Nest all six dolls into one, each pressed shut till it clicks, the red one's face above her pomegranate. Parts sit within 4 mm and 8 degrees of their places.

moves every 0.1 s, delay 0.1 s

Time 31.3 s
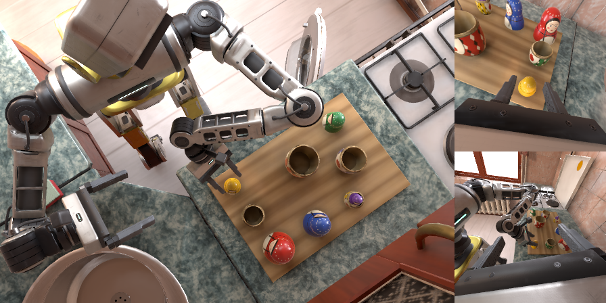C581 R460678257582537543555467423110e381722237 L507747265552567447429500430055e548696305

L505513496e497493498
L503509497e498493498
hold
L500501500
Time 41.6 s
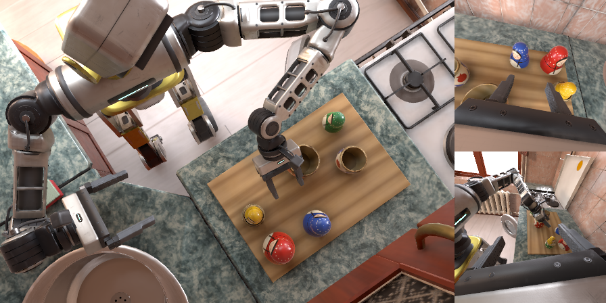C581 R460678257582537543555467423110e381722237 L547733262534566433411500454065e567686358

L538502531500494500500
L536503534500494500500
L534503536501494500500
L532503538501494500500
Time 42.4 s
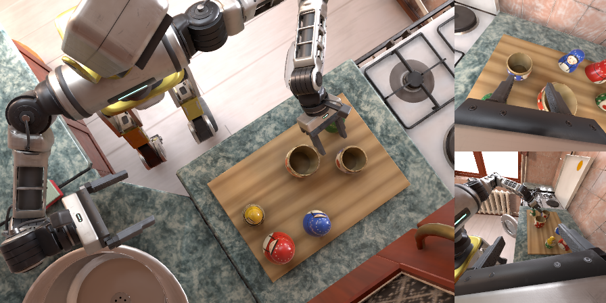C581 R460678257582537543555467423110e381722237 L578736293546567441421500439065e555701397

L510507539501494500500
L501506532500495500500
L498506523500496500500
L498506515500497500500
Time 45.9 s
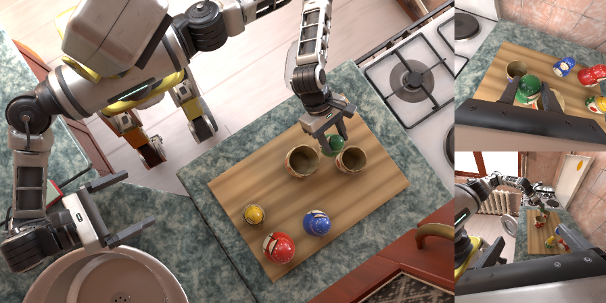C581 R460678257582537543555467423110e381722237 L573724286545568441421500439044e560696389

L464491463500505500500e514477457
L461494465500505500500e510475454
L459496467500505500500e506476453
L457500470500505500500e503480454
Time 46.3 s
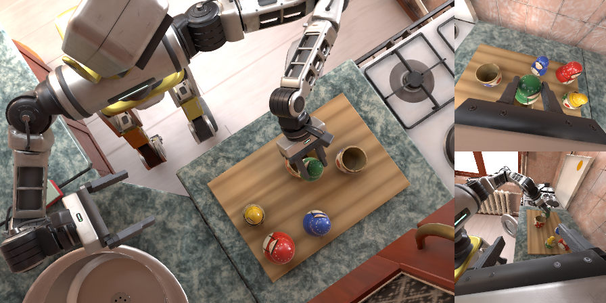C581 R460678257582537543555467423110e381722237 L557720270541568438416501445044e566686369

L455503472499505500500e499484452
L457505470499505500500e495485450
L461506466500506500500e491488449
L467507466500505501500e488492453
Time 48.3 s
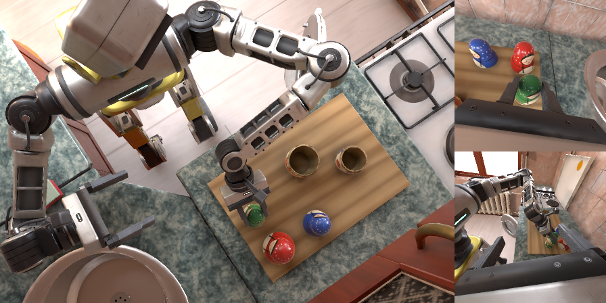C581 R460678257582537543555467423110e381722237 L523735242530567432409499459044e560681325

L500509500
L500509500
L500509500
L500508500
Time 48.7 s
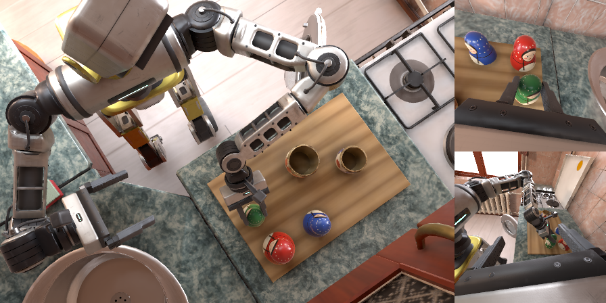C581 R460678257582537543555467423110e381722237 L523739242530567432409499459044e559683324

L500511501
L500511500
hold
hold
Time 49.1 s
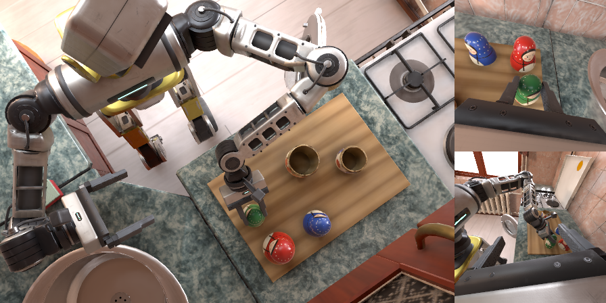C581 R460678258583537543555467423110e381722237 L523740242531566431409500459044e559684324

L501497501501500501500
L504483502500499500500
L514467506499497499500e503482516
L523461514500495500500
L531464518500493500500
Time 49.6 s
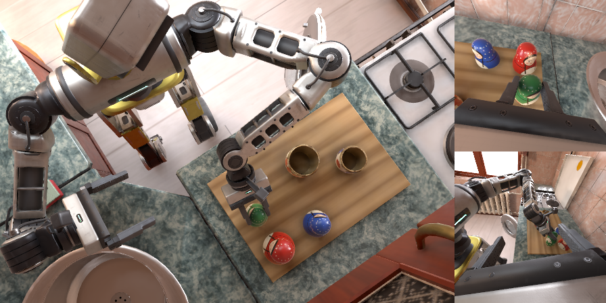C581 R460678257582537543555467423110e381722237 L526733243532566432410500457044e560680327

L536471520500493500500
L539478522500493500500
L541482524500493500500e506502539
L542486524500493500500e504503539
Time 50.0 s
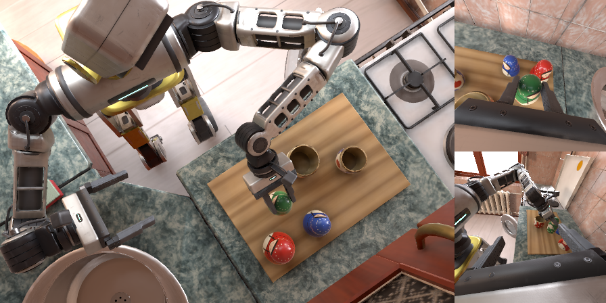C581 R460678257582537543555467423110e381722237 L541719252539566436415499448044e564678343

L543489524500493500500
L544492524500493500500
L544495525500493500500
L544497525500493500500
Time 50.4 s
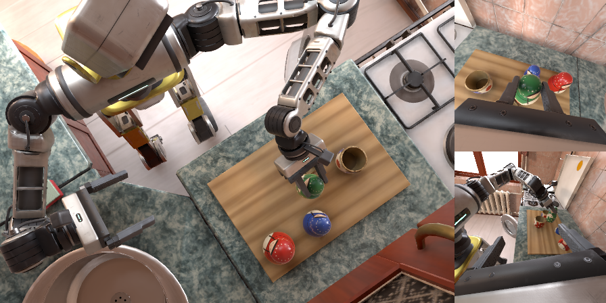C581 R460678257582537543555467423110e381722237 L560714262545566440421499439044e566681360

L543500525500493500500
L543504525501493500500
L542507524501493500500
L536510520500494500500
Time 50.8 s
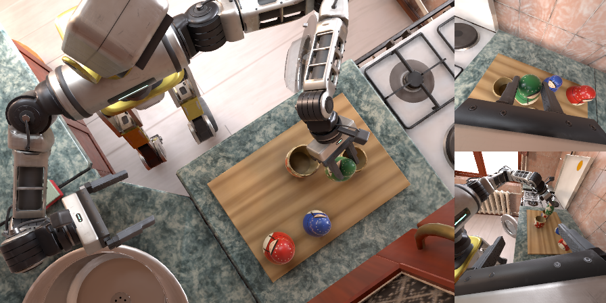C581 R460678257582537543555467423110e381722237 L580715273551567446427499431044e565688373

L528512516500495500500
L518512511500496500500
L511510507500497500500
L505506503
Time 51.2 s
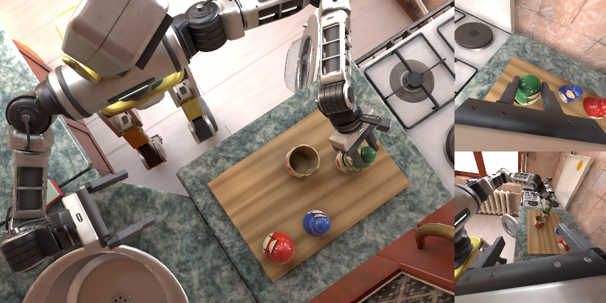C581 R460678257582537543555467423110e381722237 L593720280554567450433499426044e564692379

hold
hold
hold
hold
L499504499500500499500
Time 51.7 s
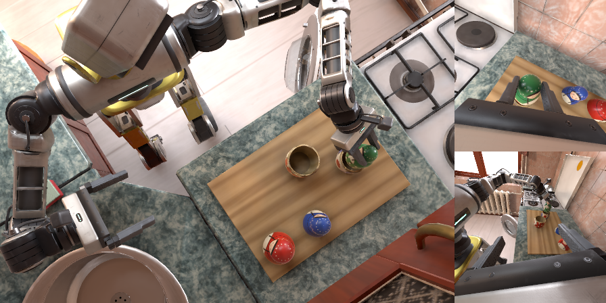C581 R460678257582537543555467423110e381722237 L595721281555567451434499425044e564692380

L499510499
L499518500499500499500
L500524500
L500527500
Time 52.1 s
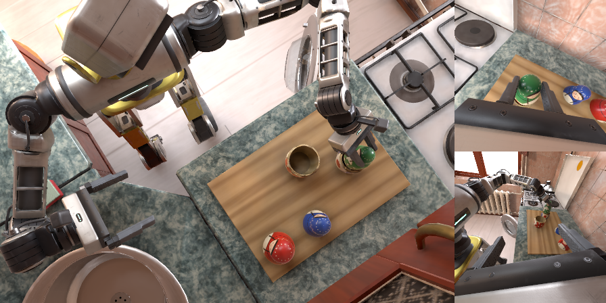C581 R460678257582537543555467423110e381722237 L594726280556566450434499425044e564693380

L500527500
L500520500
L500512500
hold
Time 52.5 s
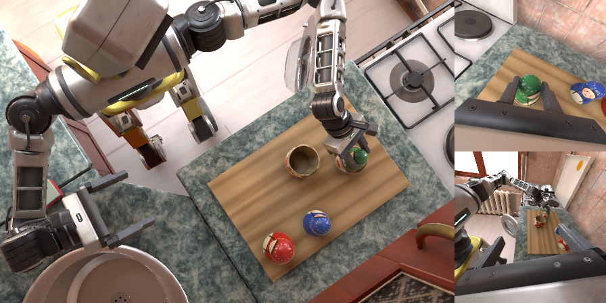C581 R460678257582537543555467423110e381722237 L594737280556566450434499425044e564694380

L500501500
hold
hold
L500501500500500500531
hold
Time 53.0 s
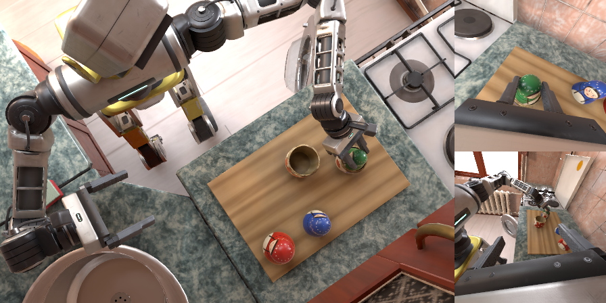C581 R460678257582537543555467423110e381722237 L594738280556566450434499425047e564694379

hold
hold
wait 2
L496488504
L490476505
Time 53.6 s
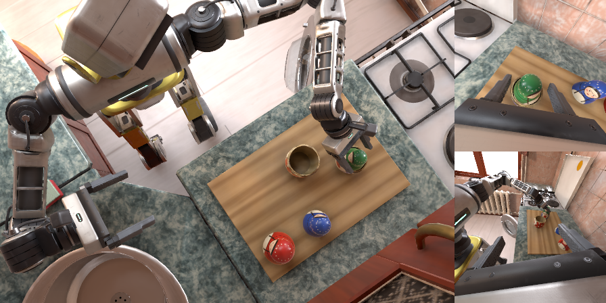C581 R460678257582537543555467423110e381722237 L594738281556566450434500425075e564694379

L481471495501502500500
L474473480501504500500e505487481
L471484467500504500500e508480469
L471494460500505500500e508480459
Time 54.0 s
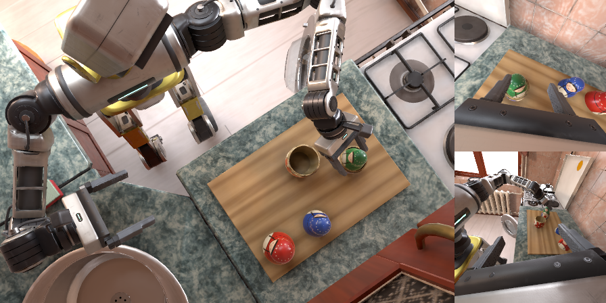C581 R460678257582537543555467423110e381721237 L585726276554566448431500427075e564692377

L473501457500506500500
L474507456500506500500
L476512455500506500500
L479516456500505500500
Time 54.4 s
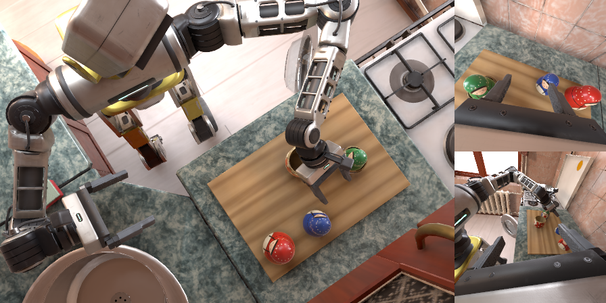C581 R460678257582537543555467423110e381722237 L572727257550566444425500434075e567684359

L484517463500505500500
L490517472500504500500
L495515481499503500500
L498512488
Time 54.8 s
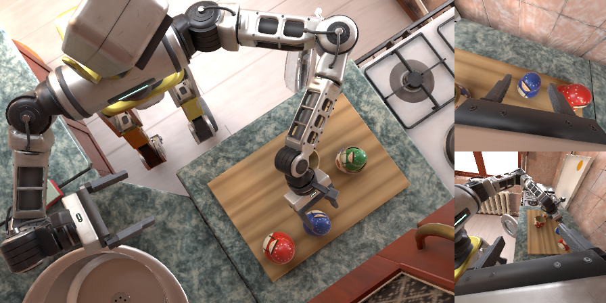C581 R460678257582537543555467423110e381722237 L566735242546566441421500438075e565684341

L500506495500501500500
hold
hold
L500500500
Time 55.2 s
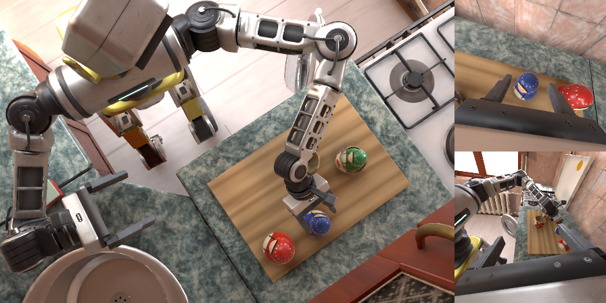C581 R460678257582537543555467423110e381722237 L566737240546566441420500439075e565686339

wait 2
L504511496e499500495
L507522492
L507524491499500500500
L506522493
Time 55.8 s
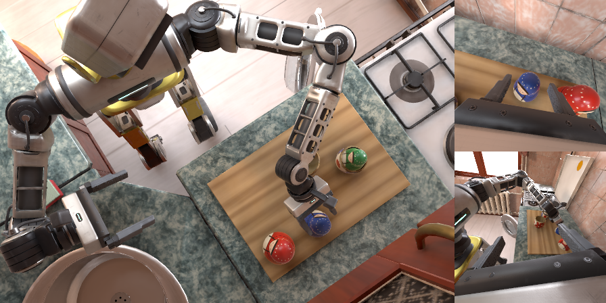C581 R460678257582537543555467423110e381722237 L567742238545566440420500439075e565687336

L505516494
L503511496
L501505498
hold
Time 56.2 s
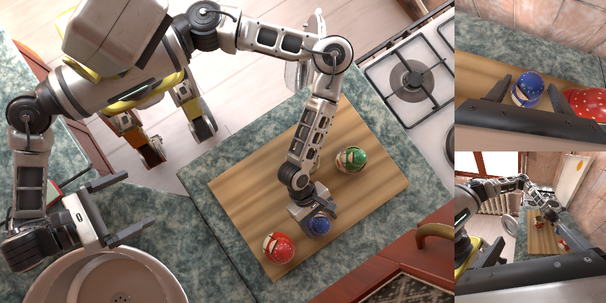C581 R460678257582537543555467423110e381722237 L569750235546566440420500440075e564690334

hold
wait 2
L500500500500500500460
L500500500500500500460
L500500500500500500460
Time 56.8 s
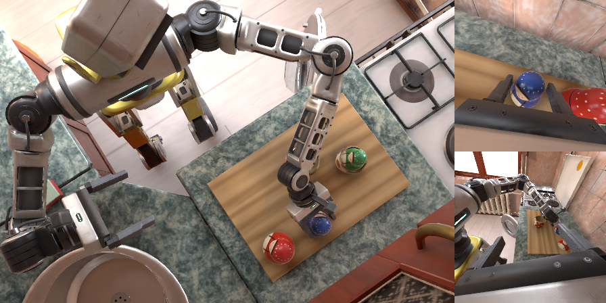C581 R460678257582537543555467423110e381722237 L569750235546566440420500439056e564691333

L500500500500500500490
L501496501500500500490
L502489503500500500490
L505478509500499500500
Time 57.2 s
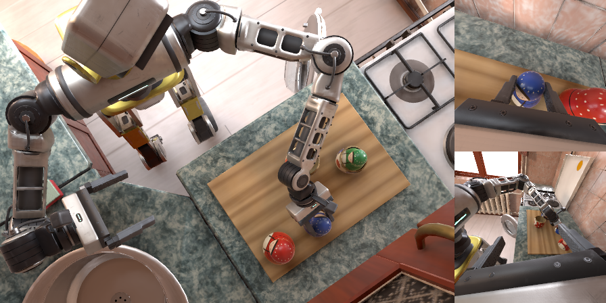C581 R460678257582537543555467423110e381722237 L570749235545566440420500439054e564690334

L510469518500496500500e503485519
L514466525500495500500
L516467530500494500500
L517469532500494500500
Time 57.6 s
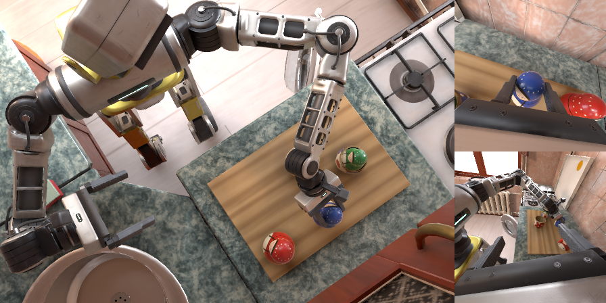C581 R460678257582537543555467423110e381722237 L575735244549566442424500435054e566685342

L518471533501494500500
L518472534501493500500
L519474535500493500500
L520477536500494500500
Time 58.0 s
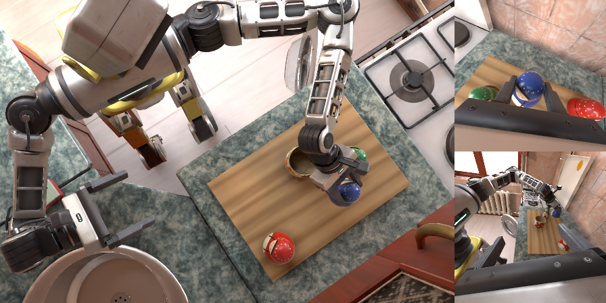C581 R460678257582537543555467423110e381722237 L583722259554566448431500428054e567684356

L521480538500494500500
L519486536500494500500
L517494531500495500500
L512502523500496500500
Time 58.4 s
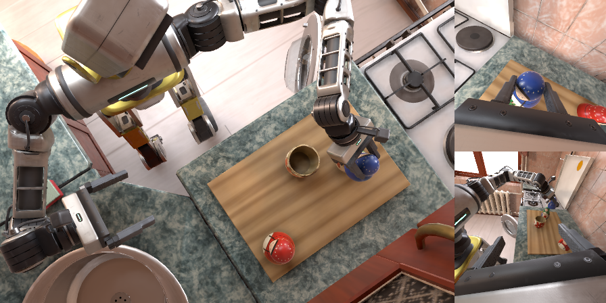C581 R460678257582537543555467423110e381722237 L592715275559566453437499422054e566687371

L507507514500497500500
L504507507
L502504502
hold
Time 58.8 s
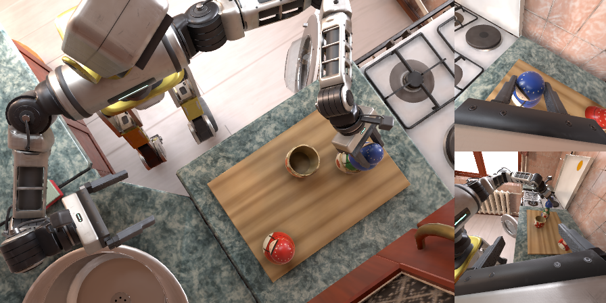C581 R460678257582537543555467423110e381722237 L595717280560566455440499420054e564690377

hold
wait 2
L499506500
L498512500
L499519500
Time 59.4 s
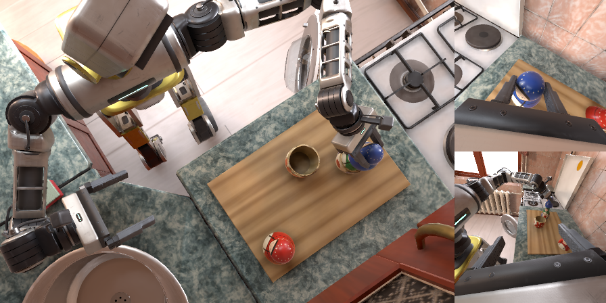C581 R460678257582537543555467423110e381722237 L595718280560566455440500420054e564690377

L500525500
L500527500
L500525500
L500518500
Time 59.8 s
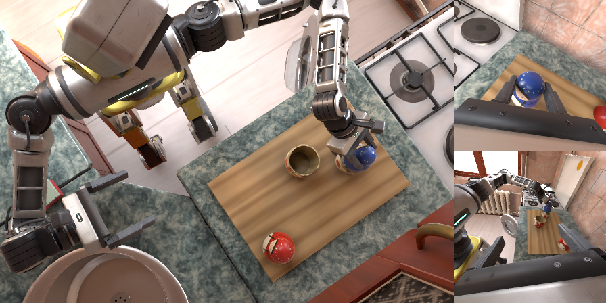C581 R460678257582537543555467423110e381722237 L595729280560566455440500420054e564692377

L500511501
L500508501
L500509500
L500509500
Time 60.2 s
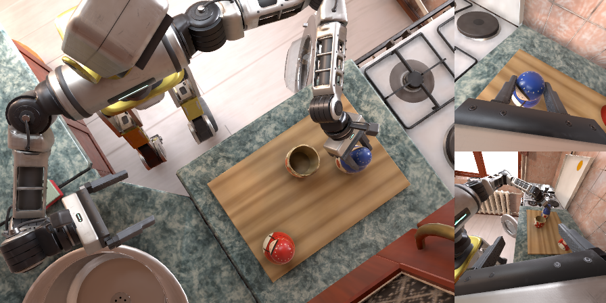C581 R460678257582537543555467423110e381722237 L595735280560566455440499420054e564693377

L500511500500500500500
L500511500
hold
hold
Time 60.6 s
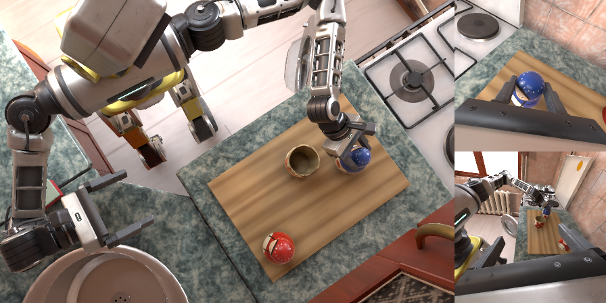C581 R460678258583537543555467423110e381722237 L595735280562564454440500420054e564693377

L500498500501500501500
L498484500500500500500e499495501
L493466500500499499500
L487455500500498499500
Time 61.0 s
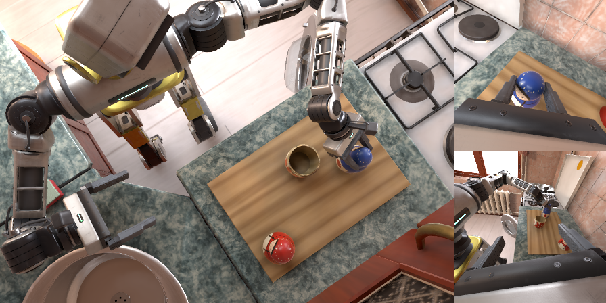C581 R460678257582537543555467423110e381722237 L594731280562564454441500420054e564693378

L480457499500498500500
L473463498500498501500
L467469498500498501500e502485488
L462476498500498500500e502483485
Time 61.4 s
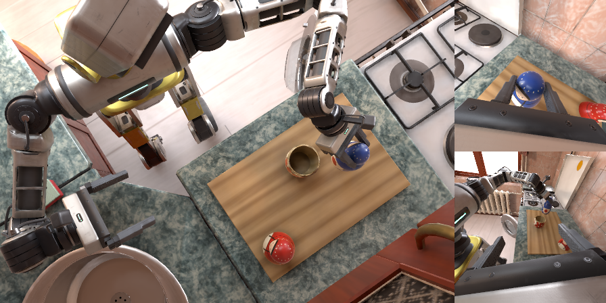C581 R460678257582537543555467423110e381721237 L584713280562565456443500418054e565689375

L458485498500498500500e502484482
L457495498500498500500e501482479
L464505498500498500500e501487479
L473513499e501494483
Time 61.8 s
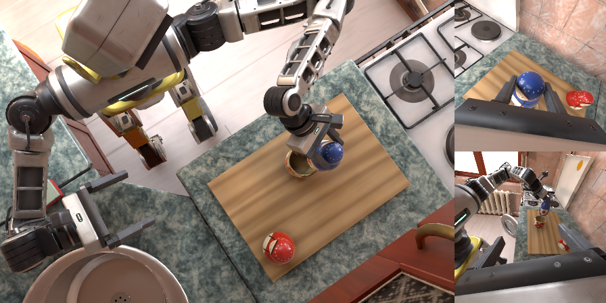C581 R460678257582537543555467423110e381722237 L566708280564565458446500416054e565681367

L483515500500499501500
L491512500
L496507500
hold
